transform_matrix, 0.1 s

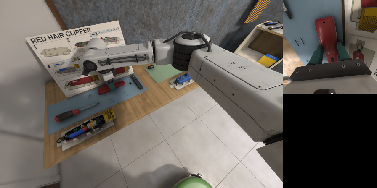R 920 145 868, 0 -1 -100, 100 3 0, 47. Base. Head -28 54. Camera 507 161 1305, 51 -27 -81, -47 -88 0
matrix: -0.028 1.000 0.002 0.920 1.000 0.028 -0.006 0.145 -0.006 0.001 -1.000 0.868; gripper: 0.047
base: 0.000 0.000 0.000
head: -0.488 0.950

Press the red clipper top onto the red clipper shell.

matrix: -0.046 0.999 0.005 0.919 0.999 0.046 0.002 0.146 0.002 0.006 -1.000 0.894; gripper: 0.039
